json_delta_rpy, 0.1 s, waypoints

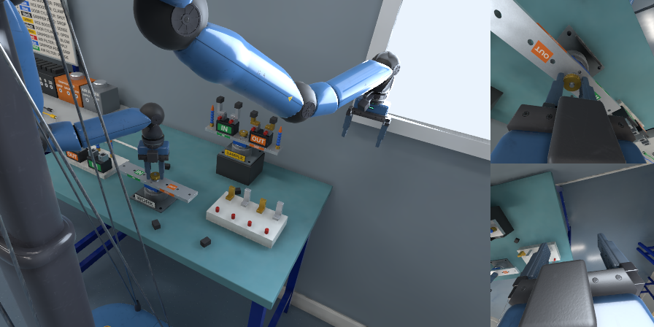R 625 -511 319, 0 0 -100, 0 -100 0, 94. L 339 73 97, -1 0 -100, -57 82 0, 33. Base. Camera -370 -573 779, 77 34 -55, 46 -88 10

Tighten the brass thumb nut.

{"right": {"position": {"x": 0.2, "y": 0.3, "z": 0.0}}, "left": {"position": {"x": 0.4, "y": 0.0, "z": 0.6}, "rotation": {"roll": 0.0, "pitch": 0.0, "yaw": -14.7}, "grip": 0.00}, "base": {"forward": 0.6, "left": 0.0, "turn_left": 0.0}}
